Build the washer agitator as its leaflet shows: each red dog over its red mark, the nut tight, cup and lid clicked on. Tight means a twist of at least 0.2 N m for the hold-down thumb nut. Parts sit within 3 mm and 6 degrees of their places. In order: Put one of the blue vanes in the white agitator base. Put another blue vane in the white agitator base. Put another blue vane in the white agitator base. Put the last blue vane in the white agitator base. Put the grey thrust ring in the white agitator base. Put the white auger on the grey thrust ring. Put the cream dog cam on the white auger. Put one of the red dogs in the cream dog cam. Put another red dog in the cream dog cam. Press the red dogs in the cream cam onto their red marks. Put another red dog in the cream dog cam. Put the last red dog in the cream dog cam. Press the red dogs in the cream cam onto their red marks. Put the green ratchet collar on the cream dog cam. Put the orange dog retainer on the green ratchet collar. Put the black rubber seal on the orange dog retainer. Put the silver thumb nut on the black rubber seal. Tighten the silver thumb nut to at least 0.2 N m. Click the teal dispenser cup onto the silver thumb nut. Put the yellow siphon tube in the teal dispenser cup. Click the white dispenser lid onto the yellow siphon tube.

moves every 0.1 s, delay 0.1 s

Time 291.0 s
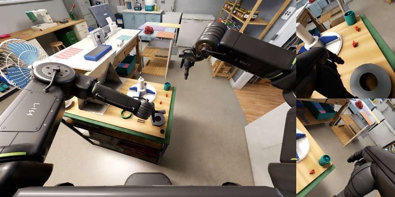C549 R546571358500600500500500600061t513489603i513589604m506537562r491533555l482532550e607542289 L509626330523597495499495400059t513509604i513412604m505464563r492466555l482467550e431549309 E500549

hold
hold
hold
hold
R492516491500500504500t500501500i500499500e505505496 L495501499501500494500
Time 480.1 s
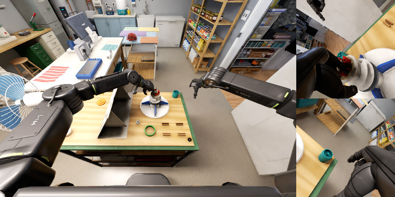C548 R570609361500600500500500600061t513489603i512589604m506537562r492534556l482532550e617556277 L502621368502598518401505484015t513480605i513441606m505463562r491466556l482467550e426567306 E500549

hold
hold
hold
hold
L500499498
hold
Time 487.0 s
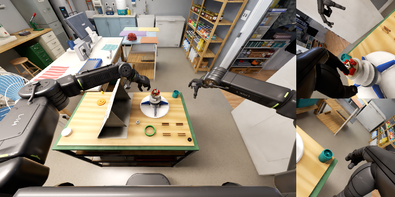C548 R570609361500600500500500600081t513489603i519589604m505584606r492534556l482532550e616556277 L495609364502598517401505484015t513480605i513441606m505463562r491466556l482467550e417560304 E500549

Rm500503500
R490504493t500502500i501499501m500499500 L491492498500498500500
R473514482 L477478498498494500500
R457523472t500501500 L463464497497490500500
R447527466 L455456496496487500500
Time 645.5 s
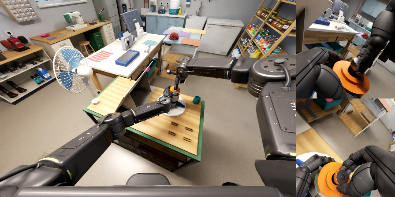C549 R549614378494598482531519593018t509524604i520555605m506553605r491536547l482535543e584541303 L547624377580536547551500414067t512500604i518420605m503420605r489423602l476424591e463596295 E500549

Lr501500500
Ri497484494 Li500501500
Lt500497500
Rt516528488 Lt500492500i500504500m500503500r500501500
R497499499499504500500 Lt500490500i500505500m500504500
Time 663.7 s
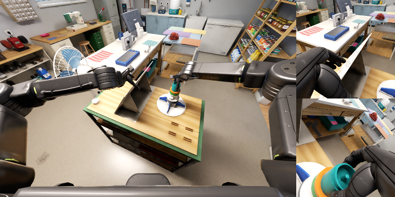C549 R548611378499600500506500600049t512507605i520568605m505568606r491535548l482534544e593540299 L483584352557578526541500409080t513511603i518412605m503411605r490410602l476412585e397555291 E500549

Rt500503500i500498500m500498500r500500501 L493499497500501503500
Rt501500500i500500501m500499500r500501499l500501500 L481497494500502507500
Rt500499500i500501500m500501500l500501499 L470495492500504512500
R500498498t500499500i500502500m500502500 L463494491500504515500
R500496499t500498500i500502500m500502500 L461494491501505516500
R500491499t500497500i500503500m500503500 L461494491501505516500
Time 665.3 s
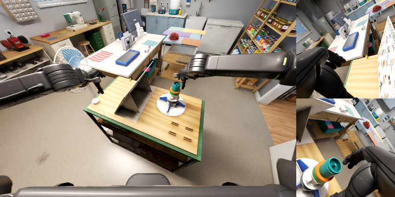C548 R548590355510599508500492600062t513502605i520576605m505577605r492534554l482532549e606527285 L440579344511595529512528405080t513511603i518412605m503411605r490410602l476412585e376549262 E500549

L468496492506507513500
L479498495
R500500498499500499500 L490499498
R501500499
hold
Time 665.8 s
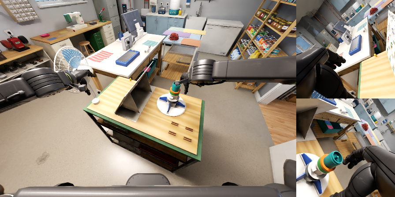C548 R548589348512599509499491600062t513502605i520576605m505577605r492534555l482532549e607527284 L430579342501594534500534406080t513511603i518412605m503411605r490410602l476412585e374550254 E500549

hold
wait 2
R501500499 L501499499
hold
hold
R501500499 B501502498
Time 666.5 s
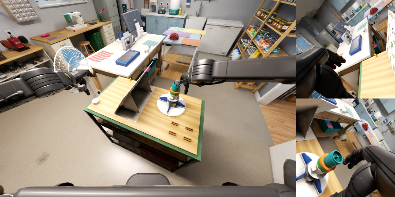C548 R548589348513599509499491600062t513502605i520576605m505577605r492534555l482532549e607527284 L430578342500594534500534406080t513511603i518412605m503411605r490410602l476412585e374550254 E500549

L501499498 B503509493
B506518487
L497501500500500500500 B510528480
B514536473
B517544467
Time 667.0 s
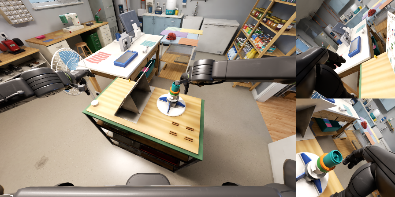C548 R548589349512599509499491600062t513502605i520576605m505577605r492534555l482532549e603527285 L430578343500594534500534406080t513511603i518412605m503411605r490410602l476412585e370550257 E500549

L498500500 B519550463
B521554459
B523557457
B524559456
B524560455
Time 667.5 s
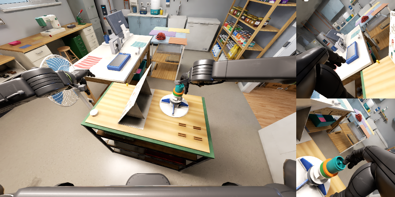C548 R548589349513599509499491600062t513502605i520576605m505577605r492534555l482532549e607527285 L430578343500594534500534406080t513511603i518412605m503411605r490410602l476412585e374550255 E500549

B523558456
B521555459
B520550462
B517545466
B514538472
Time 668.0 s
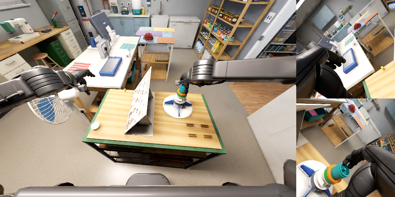C548 R549589348513599509499491600062t513502605i520576605m505577605r492534555l482532549e608527284 L431578342500594534500534406080t513511603i518412605m503411605r490410602l476412585e375550254 E500549

B511529478
B508520485
B504511492
hold
hold
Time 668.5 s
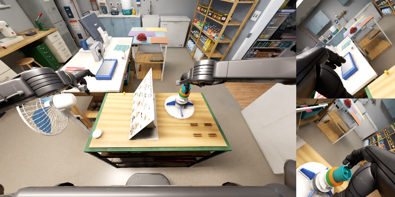C548 R549589348513599509499492600062t513502605i520576605m505577605r492534555l482532549e608527283 L431578342500594534500534406080t513511603i518412605m503411605r490410602l476412585e375550254 E500549

hold
hold
hold
hold
hold
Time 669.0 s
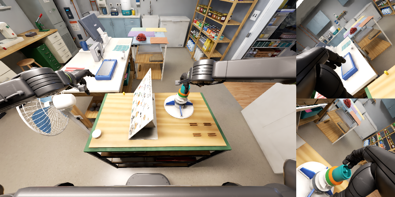C548 R548589348513599509499491600062t513502605i520576605m505577605r492534555l482532549e607527284 L430578342500594534500534406080t513511603i518412605m503411605r490410602l476412585e374550254 E500549

hold
hold
R501501499 L501501499
R500506499e499506501 L500506499e500506502
R500513499e499514501 L500513499e500514501
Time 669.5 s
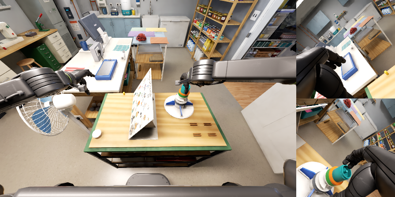C548 R548589349513599509499491600062t513502605i520576605m505577605r492534555l482532549e607527284 L430579342500594534500534406080t513511603i518412605m503411605r490410602l476412585e374550254 E500549

R500521499e499522501 L500521499e500522501
R500528499e499527501 L501527499e500527501
R501533499e499531502 L501532499e500530501
R501533499e500532502 L501533499e500530501
R501529499e500529501 L501530499e500528501
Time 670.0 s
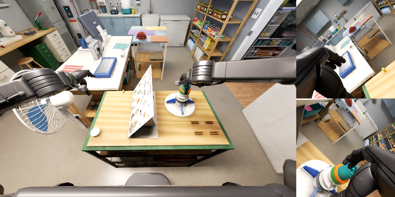C548 R548590349513599509499491600062t513502605i520576605m505577605r492534555l482532549e607528285 L430579342500594534500534406080t513511603i518412605m503411605r490410602l476412585e374551254 E500549

R500527499e500528501 L500527498e500527501
R500526498e499527501 L500526498e500527501
R500525498e499527500 L500525498e500527501
R500527499e499528500 L501526499e500528502
R501529499e499530501 L501529499e500529502
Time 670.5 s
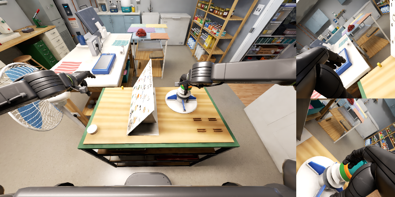C548 R548590348513599509499491600062t513502605i520576605m505577605r492534555l482532549e607527285 L430580342500594534500534406080t513511603i518412605m503411605r490410602l476412585e374550254 E500549

R501529499e500529501 L501529499e500529502
R501526499e500527501 L500526499e500527501
R500523499e499525500 L500523499e500524501
R500522499e499525500 L500522499e500525501
R500519499e499523499 L501519499e500525502
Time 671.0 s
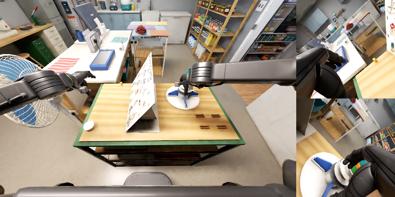C548 R548590349513599509499491600062t513502605i520576605m505577605r492534555l482532549e607527285 L430580342500594534500534406080t513511603i518412605m503411605r490410602l476412585e374550254 E500549

R501513499e500517499 L501513499
hold
hold
hold
hold
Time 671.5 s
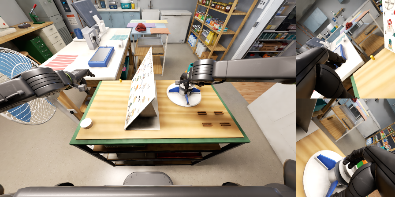C548 R549589349513599509499491600062t513502605i520576605m505577605r492534555l482532549e607527284 L431578342500594534500534406080t513511603i518412605m503411605r490410602l476412585e374550255 E500549

Rt506503501i500504499m500501500
R500500499t529519499i501516496m500509500r500499506l500500502
Rt545541487i501526491m500524499r498510531l499501515
Rt539559471i502534482m499540489r494547545l493523536
Rt510564461i501525483m499537484r494583521l485559527
Rt490547469i501515487m499525484r496573497l485565506
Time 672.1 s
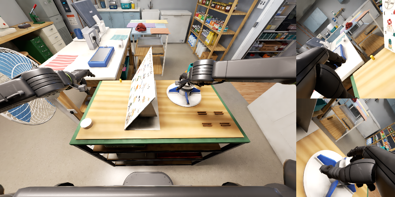C548 R548589349513599509499491600047t563551586i522609592m505611600r488560599l480543579e607527284 L431578342500594534500534406080t513511603i518412605m503411605r490410602l476412585e374550255 E500549

Ri500506494m499508493l489543489
Rt491507497i499498502m500499500
Rt496494505i494480516m499477513r500496503l498504496
Rt494482510i492452524m499439512r502457514l502482510
Rt486471509i493437517m501420481r505424495l511447506
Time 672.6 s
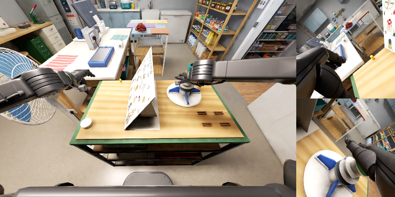C548 R548589349513599509499491600013t548582567i518606595m503610599r486612591l465599576e607527284 L431578342500594534500534406080t513511603i518412605m503411605r490410602l476412585e374550255 E500549

Rt476464501i498444505m502441463r506430463l515437480
Rt477470495i501468498m502475467r503463457l511456466
Rt485481495l506487472
Rt492491496i500496499m500498494l503499488
Rt496498498i500496499m500500495r500500497l501500495
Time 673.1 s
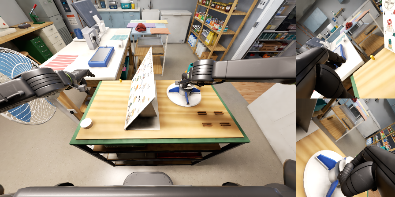C548 R548589349513599509499491600000t521539570i514543606m505537567r491534558l481532553e607527284 L430578342500594534500534406080t513511603i518412605m503411605r490410602l476412585e374550255 E500549

R506510501501499499500t498499499
R514526503504499497500t499499499l500500499
R521541506506498495500t499499499
R524549507507498494500e509533503
R522549506506498495500e508535503
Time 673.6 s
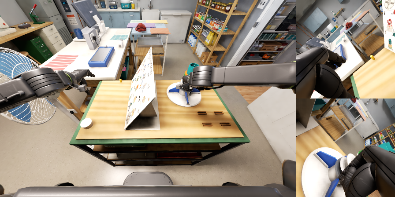C548 R553597350516598513497488599000t518537568i514540605m505537562r491534556l481532550e609533285 L431578342500594534500534406080t513511603i518412605m503411605r490410602l476412585e374550255 E500549

R516544504504498496500e506531503
R509536501503499498500e502524504
R504529500e499517505
R503520499e498513504
R505512499e503510499
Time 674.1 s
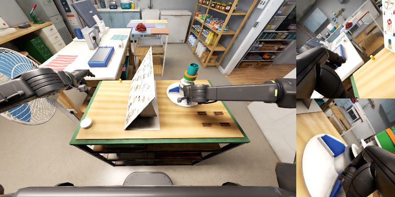C548 R558613352520596517495483598000t518537567i514540605m505537562r491534556l481532550e610543286 L430578342500594534500534406080t513511603i518412605m503411605r490410602l476412585e374550254 E500549

R506505499e505509496
R507501499e507508494
R507500499e505507495
R506499499
R505500499
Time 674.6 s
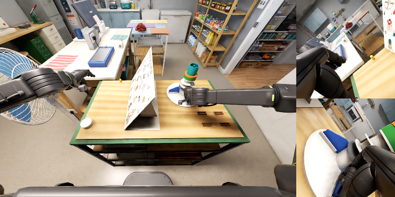C548 R560616352520596518495483598000t518537567i514540605m505537562r491534556l481532550e612546284 L430579342500594534500534406080t513511603i518412605m503411605r490410602l476412585e374550255 E500549

R504499499 L500499499
R501499499
R497499499
R493496499
R491491499
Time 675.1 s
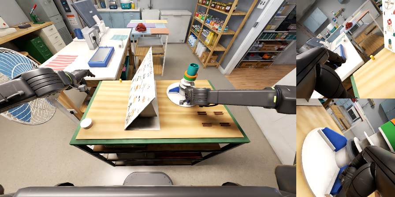C548 R561615352520596518495483598000t518537567i514540605m505537562r491534556l481532550e612546284 L430578342500594534500534406080t513511603i518412605m503411605r490410602l476412585e374550255 E500549

R491483499
R494474499
R487474492499497497500
R475482483498493493500
R464491490498489489500
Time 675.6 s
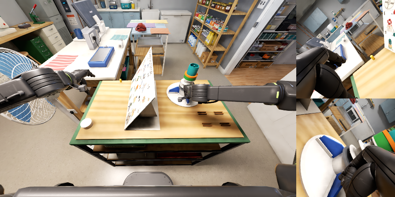C548 R557608351521596518493483598000t518537567i514540605m505537562r491534556l481532550e610542285 L430578342500594534500534406080t513511603i518412605m503411605r490410602l476412585e374550254 E500549

R461497510498487487500
R466499534498486486500
R474500552499486486500
R486500561500486486500e459494528
R497499566501486486500
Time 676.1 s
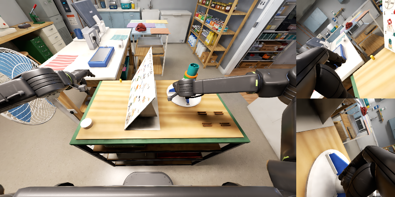C548 R544607360535591520473490596000t518537567i514540605m505537562r491534556l481532550e596539298 L431579342500594534500534406080t513511603i518412605m503411605r490410602l476412585e374550254 E500549

R504498555502488489500
R505498535502492493500
hold
hold
hold
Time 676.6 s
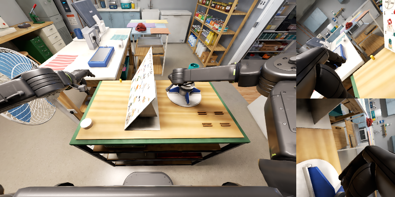C548 R544607377543586526460493592000t518537567i514540605m505537562r491534556l481532550e589538302 L430578342500594534500534406080t513511603i518412605m503411605r490410602l476412585e374550254 E500549

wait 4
R501500499
hold
hold
R501501499
R500509499
R500518499
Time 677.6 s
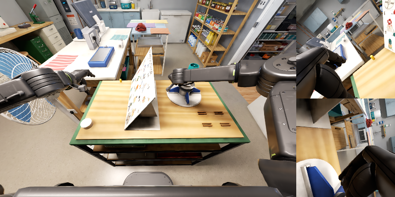C548 R545608378543586526460492591000t518537567i514540605m505537562r491534556l481532550e589539302 L430578342500594534500534406080t513511603i518412605m503411605r490410602l476412585e374550254 E500549

R500522499
R501521499500500500500
R501515496
R501508494
R501504492
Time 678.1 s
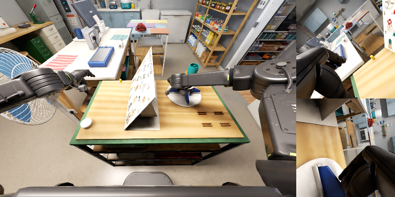C548 R544615377543586526460493592000t518537567i514540605m505537562r491534556l481532550e588543303 L430579342500594534500534406080t513511603i518412605m503411605r490410602l476412585e374550254 E500549

R501501492
R500500493
R500500494
R500500495
hold
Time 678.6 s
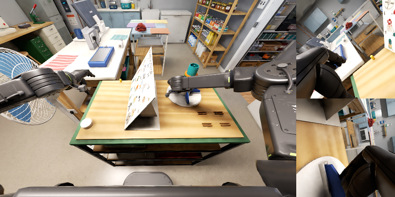C548 R544615375543586526460492592000t518537567i514540605m505537562r491534556l481532550e589543302 L430578342500594534500534406080t513511603i518412605m503411605r490410602l476412585e374550254 E500549

R501499499
R501498503
R501494507
R501488509
R500478507
